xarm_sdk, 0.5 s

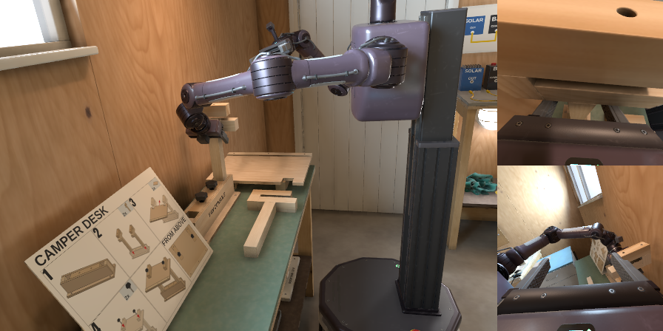R 419 -93 492, 20 98 -7, 93 -22 -29, 110. L 599 51 236, -5 -77 -64, -100 7 0, 72. Base. Camera 206 1199 609, 22 -90 -37, -98 -20 -9
right.set_servo_cartesian([419.3, -93.0, 492.1, -103.5, -72.5, 1.2])
right.set_gripper_position(850)
left.set_servo_cartesian([599.0, 51.4, 235.7, 179.7, -50.3, -93.5])
left.set_gripper_position(558)
base.move(0.0, 0.0, 0.0)

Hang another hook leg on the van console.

right.set_servo_cartesian([419.2, -92.9, 492.3, -103.6, -72.6, 1.2])
left.set_servo_cartesian([594.8, 103.8, 231.7, 180.2, -38.8, -93.9])
base.move(-0.1, 0.1, 0.0)
